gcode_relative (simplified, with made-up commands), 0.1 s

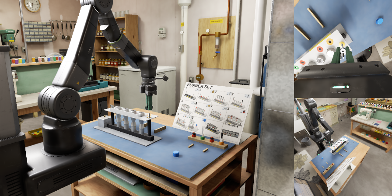R 521 -29 198, 0 0 -100, -50 -87 0, 15. Base. Camera -365 -853 524, 71 67 -22, 68 -73 -2

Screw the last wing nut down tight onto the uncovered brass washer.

G91 G1 X-0.1 Y0.9 Z-5.1 A0.0 B0.0 C0.0 S9.5
